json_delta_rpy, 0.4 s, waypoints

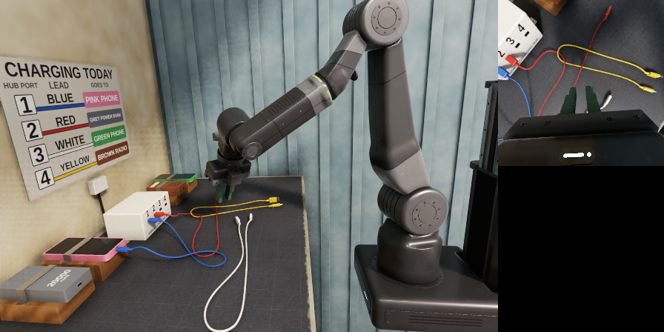R 541 -17 82, 30 -33 -90, -74 -68 0, 18. Base. Camera 329 733 371, 17 -95 -26, -99 -16 -7

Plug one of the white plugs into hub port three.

{"arm": {"position": {"x": -43.6, "y": -12.7, "z": -23.1}, "rotation": {"roll": 1.3, "pitch": 1.2, "yaw": -14.8}}, "base": {"forward": 0.2, "left": 0.0, "turn_left": 0.0}}
